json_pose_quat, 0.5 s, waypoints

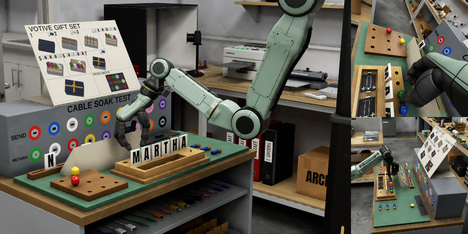R 583 109 102, -9 -8 -99, 72 68 -12, 29, tips 20 32 149, 31 80 150, 8 80 150, -13 48 79. Base. Camera -462 1568 627, 51 -83 -24, -85 -52 1
{"arm": {"position": [0.583, 0.109, 0.102], "rotation": [0.026, -0.397, -0.916, 0.055], "gripper": 0.029, "thumb": [0.020, 0.032, 0.149], "index": [0.031, 0.080, 0.150], "middle": [0.008, 0.080, 0.150], "ring": [-0.013, 0.048, 0.079]}, "base": [0.000, 0.000, 0.000]}

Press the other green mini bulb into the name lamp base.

{"arm": {"position": [0.583, 0.109, 0.081], "gripper": 0.028}}
